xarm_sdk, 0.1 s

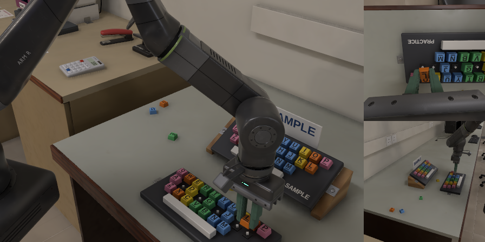R 200 -564 65, 0 0 -100, 38 93 0, 20. Base. Camera -381 -640 654, 79 30 -53, 35 -94 0
arm.set_servo_cartesian([200.3, -563.9, 65.3, 180.0, 0.0, 157.8])
arm.set_gripper_position(156)
base.move(0.0, 0.0, 0.0)

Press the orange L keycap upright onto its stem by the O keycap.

arm.set_servo_cartesian([196.7, -567.7, 57.5, 179.9, 0.0, 153.4])
arm.set_gripper_position(2)
